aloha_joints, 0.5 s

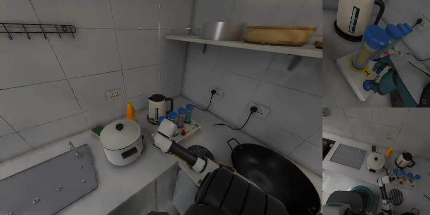R joints -5 40 122 4 -102 86, 365 -442 898, 10 3 -99, 29 -96 0, 26, tips 13 27 123, 24 68 125, 6 68 125, -10 41 66, -21 39 59. Torso joints 349. Base. Head -45 34. Camera 64 -61 1467, 57 -59 -57, -71 -71 2
[-0.093, 0.693, 2.137, 0.066, -1.781, 1.505, 0.27, 0.013, 0.027, 0.123, 0.024, 0.068, 0.125, 0.006, 0.068, 0.125, -0.010, 0.041, 0.066, -0.021, 0.039, 0.059, 0.349, 0.000, 0.000, 0.000, -0.787, 0.591]

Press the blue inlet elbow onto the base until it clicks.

[-0.096, 0.709, 2.165, 0.071, -1.816, 1.513, 0.31, 0.016, 0.024, 0.125, 0.024, 0.068, 0.125, 0.006, 0.068, 0.125, -0.010, 0.041, 0.065, -0.021, 0.039, 0.059, 0.348, 0.000, 0.000, 0.000, -0.786, 0.592]
